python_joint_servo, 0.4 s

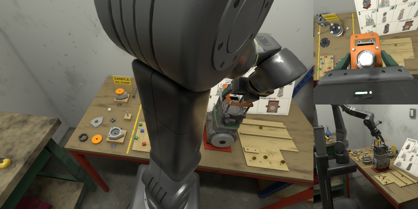R joints 38 4 102 26 51 128, 384 -233 1125, 54 1 -84, 2 -100 0, 92. Torso joints 474. Base. Head 9 46. Camera -91 12 1517, 69 11 -72, 15 -99 0
arm.servo_j([0.667, 0.068, 1.779, 0.458, 0.882, 2.236])
arm.gripper.move(0.092)
torso.move(0.474)
base.move(0.000, 0.000, 0.000)
head.move(0.151, 0.800)

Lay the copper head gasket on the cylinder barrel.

arm.servo_j([0.672, 0.118, 1.836, 0.505, 0.789, 2.163])
arm.gripper.move(0.090)
head.move(0.148, 0.798)
